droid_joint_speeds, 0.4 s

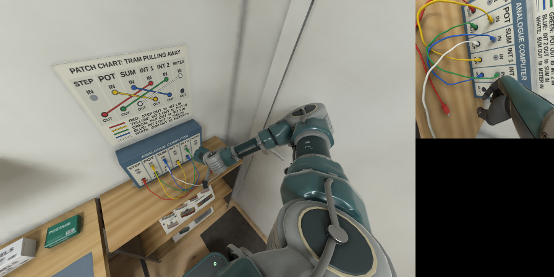R joints 79 64 -122 117 4 -53 55, 486 -260 120, 30 -50 -82, 85 53 -1, 9, tips 15 30 124, 15 63 125, 7 43 74, -10 40 66, -22 39 60. Torso joints 858. Base. Camera 105 -30 733, 59 -38 -71, -54 -84 0

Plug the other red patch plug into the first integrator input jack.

[-0.42, -0.18, 0.01, -0.22, -0.30, -0.34, 0.56, 0.91, 0.000, 0.000, 0.000, 0.000, 0.000, 0.000, 0.000, 0.000, 0.000, 0.000, 0.000, 0.000, 0.000, 0.000, 0.000, 0.005, 0.000, 0.000, 0.000]
